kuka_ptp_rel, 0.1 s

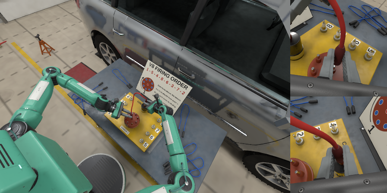R joints 80 33 -85 82 -60 45 -50, 702 -16 180, 13 81 -57, 99 -15 0, 15. L joints 82 44 -98 122 -142 26 46, 550 1 179, 44 -77 -46, -87 -49 0, 15. Torso joints 699. Base. Camera 305 -279 1023, 43 30 -85, 64 -76 6

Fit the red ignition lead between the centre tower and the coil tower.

R: PTP_REL {A1 -0.12, A2 -0.27, A3 -0.07, A4 -0.17, A5 -0.11, A6 -0.18, A7 0.01}
R: GRIP(0.0)
L: PTP_REL {A1 -0.50, A2 0.01, A3 0.15, A4 -0.16, A5 -0.52, A6 -0.09, A7 -0.07}
L: GRIP(0.0)
